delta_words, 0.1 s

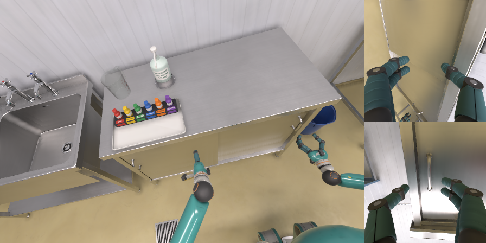R 543 1028 435, -10 10 99, -100 0 -10, 66, tips 0 -42 146, 12 41 147, -12 41 147. L -72 833 276, -12 68 73, -13 -74 66, 65, tips 0 41 145, 12 -40 147, -12 -40 147. Base. Camera 1665, -15 85 51, 98 18 0

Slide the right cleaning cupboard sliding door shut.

R right 3 up 2 near 22 tipaway 0 open 48t500473499i500527499m500528499 L right 0 open 1i500500500m500500500 B500500500
